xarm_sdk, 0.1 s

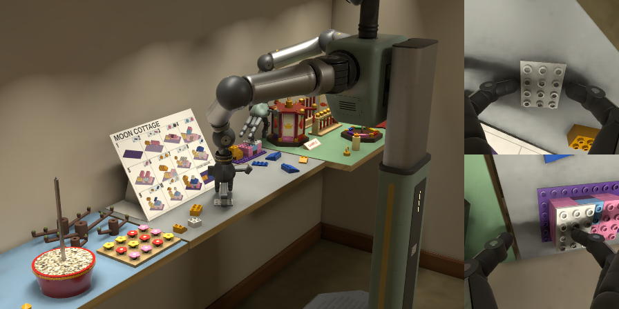R 590 -189 847, 1 13 -99, 3 99 13, 70, tips 0 -45 145, 23 103 129, 0 43 144, -23 101 131. L 373 369 786, 0 -1 -100, -59 81 -1, 53, tips 0 36 132, 23 -101 131, 0 -34 134, -23 -98 133. Base. Camera -742 1928 1603, 54 -78 -32, -82 -57 0
right.set_servo_cartesian([590.3, -189.5, 847.5, 172.8, 0.2, 178.4])
right.set_gripper_position(475)
right.move_thumb(0.0, -44.9, 144.9)
right.move_index(23.0, 102.6, 129.3)
right.move_middle(0.0, 43.3, 144.2)
right.move_ring(-23.0, 100.6, 131.0)
left.set_servo_cartesian([372.8, 369.4, 785.5, -179.5, -0.1, -144.0])
left.set_gripper_position(357)
left.move_thumb(0.0, 36.2, 132.1)
left.move_index(23.0, -100.8, 130.8)
left.move_middle(0.0, -34.4, 133.8)
left.move_ring(-23.0, -97.8, 133.4)
base.move(0.0, 0.0, 0.0)

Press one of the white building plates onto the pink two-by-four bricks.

right.set_servo_cartesian([589.5, -191.7, 825.8, 174.2, -0.3, 178.2])
right.set_gripper_position(488)
right.move_thumb(0.0, -45.2, 144.6)
right.move_index(23.0, 101.7, 130.0)
right.move_middle(0.0, 43.7, 146.9)
right.move_ring(-23.0, 102.8, 128.9)
left.set_servo_cartesian([374.6, 369.3, 784.7, -179.6, -0.3, -144.0])
left.set_gripper_position(360)
left.move_thumb(0.0, 36.6, 132.1)
left.move_index(23.0, -102.7, 129.0)
left.move_middle(0.0, -35.2, 134.0)
left.move_ring(-23.0, -102.4, 128.7)
base.move(0.1, -0.1, 0.0)
